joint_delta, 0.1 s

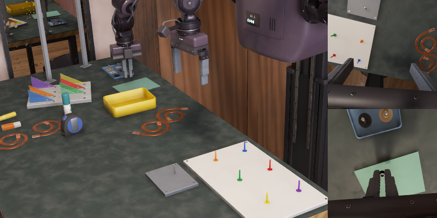R joints 11 114 -61 99 -39 16 19, 244 -609 44, 0 0 -100, -95 30 0, 9. L joints 150 -2 -128 113 -31 42 -154, 374 -35 248, 0 0 -100, 0 -100 0, 110. Torso joints 708. Base. Camera 1212 1092 811, -50 -75 -43, -82 57 -6

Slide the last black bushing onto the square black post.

R502508498500500507498491 L500500500501500499500500
